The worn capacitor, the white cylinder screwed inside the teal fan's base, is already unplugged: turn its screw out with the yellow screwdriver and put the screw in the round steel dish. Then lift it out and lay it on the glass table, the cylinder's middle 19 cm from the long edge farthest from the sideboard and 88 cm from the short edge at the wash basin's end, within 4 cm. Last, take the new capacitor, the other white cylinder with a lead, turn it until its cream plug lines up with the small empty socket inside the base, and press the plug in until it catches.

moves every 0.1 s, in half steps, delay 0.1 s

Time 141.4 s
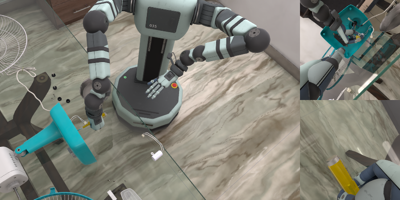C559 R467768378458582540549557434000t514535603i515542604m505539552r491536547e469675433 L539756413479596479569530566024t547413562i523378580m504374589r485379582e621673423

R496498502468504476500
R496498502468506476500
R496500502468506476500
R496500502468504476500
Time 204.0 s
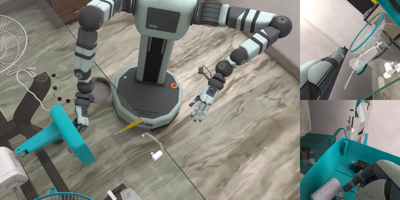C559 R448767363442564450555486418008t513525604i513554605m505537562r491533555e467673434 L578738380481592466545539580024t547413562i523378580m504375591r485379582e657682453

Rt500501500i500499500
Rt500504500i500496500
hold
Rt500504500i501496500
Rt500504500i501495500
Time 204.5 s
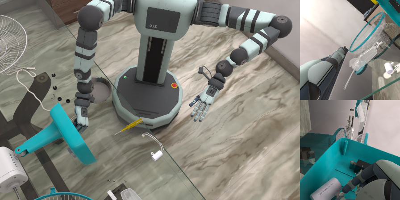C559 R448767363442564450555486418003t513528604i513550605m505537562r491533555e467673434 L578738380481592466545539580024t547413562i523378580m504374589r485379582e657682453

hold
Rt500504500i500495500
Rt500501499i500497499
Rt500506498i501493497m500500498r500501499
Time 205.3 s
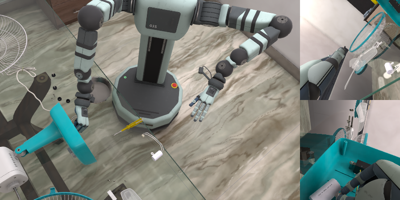C559 R449767363442564450556486418000t513532604i514546605m505537560r491534553e467673434 L579738380481592466545539580024t547413562i523378580m504374589r485379582e657682453

Rm500500497r500500498
Rr500500498
Rm500500498r500501498
hold
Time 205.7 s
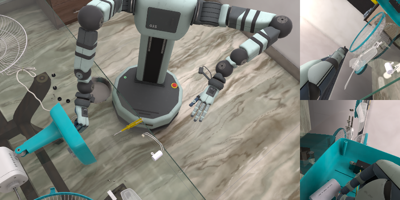C559 R449767363442564450556486418000t513532603i514546605m505537556r491534550e467673435 L579738380481592466545539580024t547413562i523378580m504374589r485379582e657682453

Rt500503499i500495498
Rt500501500i500498500r500500501 Lm500501500
Rt500499500i500501500m500500501r500499501 Lm500497496
Lm500497496
Rt500499500
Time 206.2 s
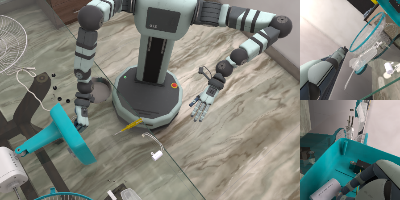C559 R448767363442564450555486418000t513531604i514548606m505537556r491534551e467673434 L578738380481592466545539580024t547413562i523378580m504375590r485379582e657682453

Rt500499500i500500499
Rt500497500i500502500
Ri500503500
Ri500503500
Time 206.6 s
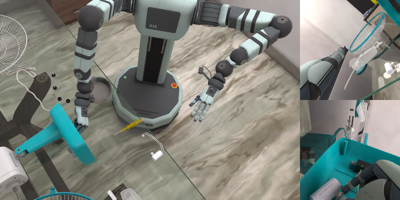C559 R448767363442564450555486418001t513529604i514549605m505537557r491534551e467673434 L578738380481592466545539580024t547413562i523378580m504374589r485379582e657682453

Rm500500501r500500501
Ri499502500m500500502r500500503
R497500499t500499501r500500504
R495500498t500498501m500500502
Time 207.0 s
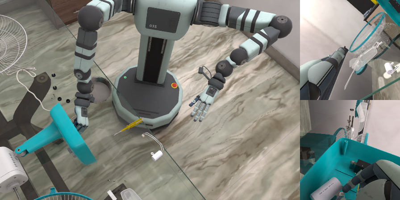C559 R448767363442564450555486418004t513528604i514551605m505537558r491534552e467673434 L578738380481592466545539580024t547413562i523378580m504374589r485379582e657682453

Rm500500502r500500502
hold
Rt500502500i500499500m500500503
Rt500506500i500495500
hold
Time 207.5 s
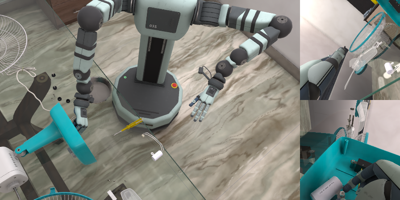C559 R448767362442564450555486418006t512527605i513552605m505537561r491534555e466673434 L578738380481592466545539580024t547413562i523378580m504374589r485379582e657682453

Rt500505500i500495500
Rt500505500i501494500
Rt501503499i501497499
Rt501509497i502491497m500500498r500500499 Lm500501500
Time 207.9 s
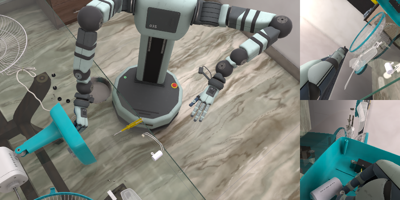C559 R448767362442564450555486418000t513532605i513548606m505537562r491534555e466673434 L578738380481592466545539580024t547413562i523378580m504374589r485379582e657682453

Rt500507498m500500497r500500497 Lm500497496
Ri500495499 Lm500497496
Ri500494498m500500497
Rt501507498i501493498m500500497r500500498
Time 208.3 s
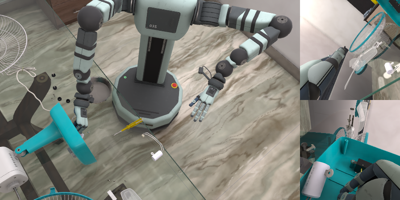C559 R448767362442564450555486418000t513535604i514544605m505537560r491534553e466673434 L578738380481592466545539580024t547413562i523378580m504374590r485379582e657682453

Rt501508497i502492497r500500498
Rt501509497i502491497m500500497r500500498
Rt501510496i501490496r500500498
Rt501504499i500496499m500500498r500501498
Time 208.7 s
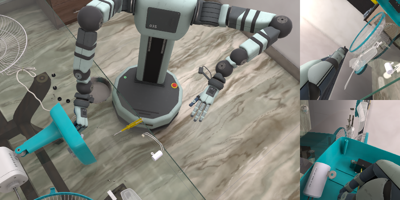C559 R448767362442564450555486418000t513536604i515544605m505537557r491534551e466673434 L578738380481592466545539580024t547413562i523378580m504374589r485379582e657682453

Rt500503499r500501499
Ri501496499m500500501r500501500
Rr500500501
hold
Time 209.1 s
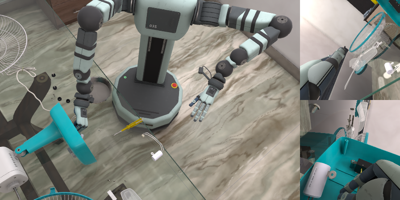C559 R448767362442564450555486418000t512535604i514544606m505537555r491535549e466673434 L578738380481592466545539580024t547413562i523378580m504374589r485379582e657682453

Rm500500501r500500501
Rr500500501
hold
hold
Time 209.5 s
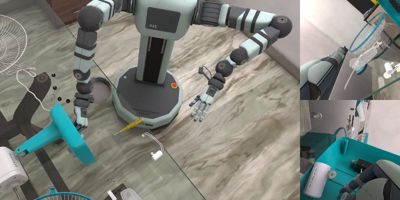C559 R448767362442564450555486418000t512535604i514544606m505537557r491535550e466673434 L578738380481592466545539580024t547413562i523378580m504374589r485379582e657682453

hold
R517492512503500496500
R533486522505500493500t500500499i500500499m500500502r500500501
R542480526509498491500t500492500i499507500m500500504r500499503 Lm500501500
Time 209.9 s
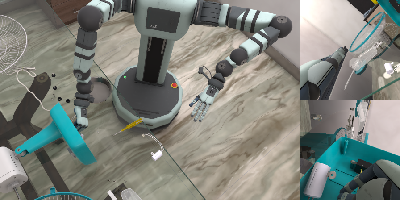C559 R449767363442565450555486418000t512535604i514544606m505537557r491535551e467672435 L578738380481592466545539580024t547413562i523378580m504374589r485379582e657682453

R544482525513498489500t500487500i498513500m500500505r500499504 Lm500497496
R539488516517496485500t500488500r500500504 Lm500497496
R532494506521496479500i499508500
R528498497522496476500r500500501
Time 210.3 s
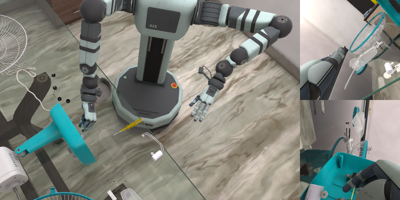C559 R458764368449573455556489418008t512525604i513554606m505537562r491534554e469665438 L579738380480592466545539580024t547413562i523378580m504374590r485379582e657682453

R527500496524496477500
R527500496526496476500
R528500497524496477500
R528500497523496475500
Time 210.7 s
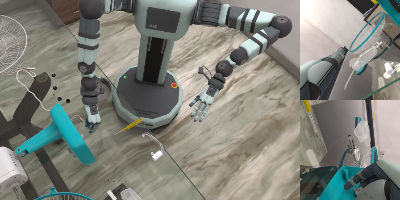C559 R465764367464588469556494418013t512522604i513557606m505537562r491534555e468663439 L578738380481592466545539580024t547413562i523378580m504374589r485379582e657682453

R527502496523496475500
R521508496521496479500
R515514499518496482500
R507522501515496486500
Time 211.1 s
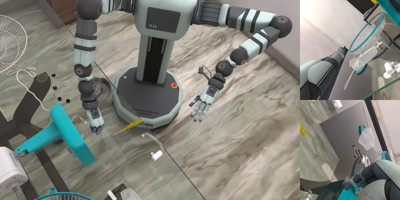C559 R471766366481597484558498418013t512522604i513558606m505537562r491534555e465666439 L578738380481592466545539580024t547413562i523378580m504374589r485379582e657682453

R500528500513498489500
R498520501
R499506503501500497500
hold
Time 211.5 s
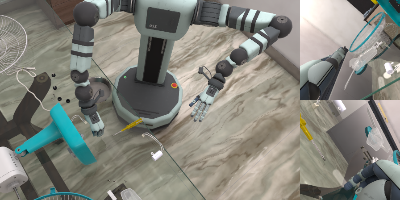C559 R472771366489599492559501419013t512522604i513558606m505537562r491534555e463671437 L578738380481592466545539580024t547413562i523378580m504374589r485379582e657682453

R499498503
hold
Rt500497501i499505501
Rt500487502i499516502 Lm500501500
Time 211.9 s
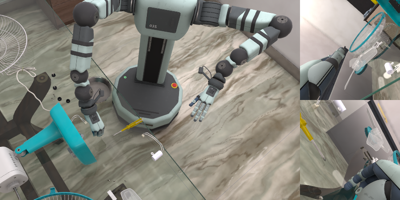C559 R472771366489599492559500419013t512521604i513558606m505537562r491534555e462671437 L578738380481592466545539580024t547413562i523378580m504374589r485379582e657682453

Rt500476501i500525499 Lm500497496
Rt501473498i501525496 Lm500497496
Rt501480497i501516496
hold
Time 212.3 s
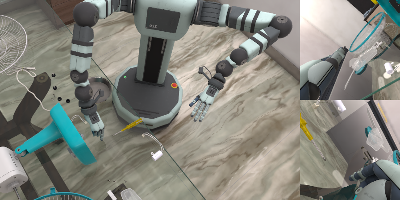C559 R472771366489599492559500419050t513497605i512582606m505537562r491534555e462671437 L578738380481592466545539580024t547413562i523378580m504374590r485379582e657682453

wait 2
Ri500501500
Rt500506501i500497501
R499498503500508500500t500509499i500494501
R499498503499516498500t500511495i500491498
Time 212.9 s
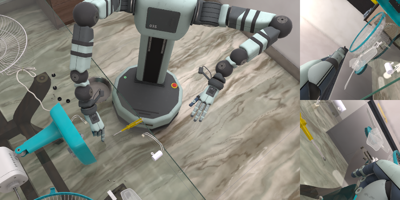C559 R472771366489599492559500419059t513491604i513588604m505537562r491534555e462671437 L578738380481592466545539580024t547413562i523378580m504374589r485379582e657682453

R502498504498524496500t500511489i500490492
R503500505498530496500t500511488i500490489
R500500504500534496500t500511491i500491489
R500500504500534496500t500511495i500491493
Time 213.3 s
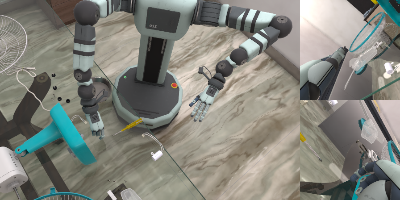C559 R473771367490599493545498411037t513506595i513574598m505537562r491534555e464670437 L578738380481592466545539580024t547413562i523378580m504374589r485379582e657682453

R501500506500534496500t501510498i501491497
R501500506499536498500t501510499i501490499
R500500504499536498500t501508500i501490500
R502498504500534496500t499498500i500499499
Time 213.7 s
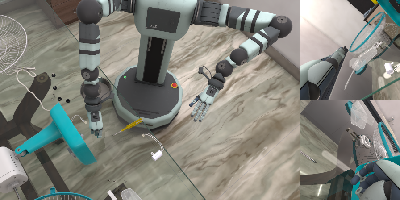C559 R473771368491599496524498403021t514517590i513564592m505537562r491534555e467668437 L578738380481592466545539580024t547413562i523378580m504374589r485379582e657682453

R500498504500534496500t499499500i500498499m500500498r500500498
R498500505500536496500t499495500i500497500m500499500r501500500
R501500506498536496500t500501500m500500501r500500501
R501500506498536496500t501504500r500500501 Lm500501500
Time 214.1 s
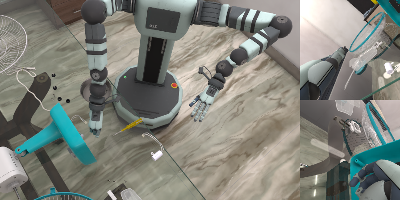C559 R473771368492600498494497400015t513519590i514557591m505537561r492534554e470667436 L578738380481592466545539580024t547413562i523378580m504374589r485379582e657682453

R501500506500534496500 Lm500497496
R498500505500534496500t501501500 Lm500497496
R500502504500534496500t500501499i500497499m500500499r500500499
R501502506500536496500t500499500i500500501m500499500r499500500
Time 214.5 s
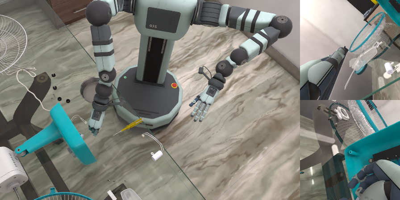C559 R473771369495600499469497405011t514523590i514555591m505537562r492534556e474667435 L579738380481592466545539580024t547413562i523378580m504374590r485379582e657682453

R501500506501536497500i500499500r500500501
R500500504501536497500t500501500i500501500r500500501
R500500504498536496500t500502500
R498500505498534496500i500501500m500501500
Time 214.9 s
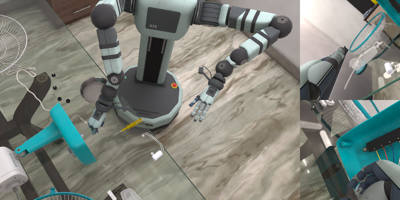C559 R473772370497600500445499417010t514522590i515554592m505536562r491534556e479669433 L579738380481592466545539580024t547413562i523378580m504374589r485379582e657682453

R499500507500534496500
R499500507500534496500
R500502504501530497500
R497506504501522497500
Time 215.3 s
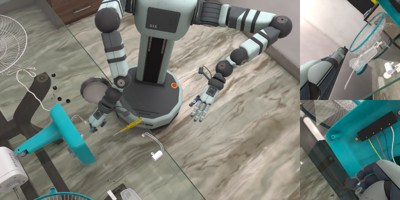C559 R474772371500600500425500434009t514524590i515555591m505537562r492534556e482672432 L579738380481592466545539580024t547413562i523378580m504374589r485379582e657682453

R493514499499512498500
R490522498500506500500
R493516499500502500500
hold
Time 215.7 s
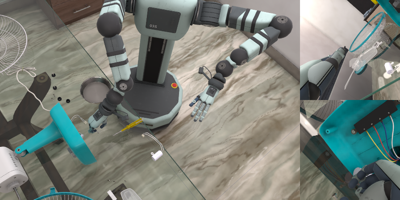C559 R473775370500600500418500443009t514524590i515555591m505537562r492534556e484676430 L579738380481592466545539580024t547413562i523378580m504374589r485379582e657682453

hold
R499500503
R498510501
R496522502 Lm500501500
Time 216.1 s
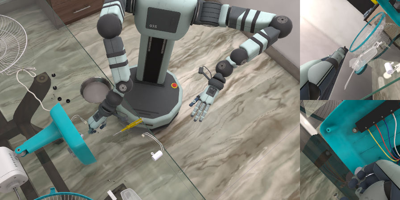C559 R472775370500600500418500443009t514524590i515555591m505537562r492534556e484677430 L579738380481592466545539580024t547413562i523378580m504374589r485379582e657682453

R495528503 Lm500497496
R496526504 Lm500497496
R497514504
hold
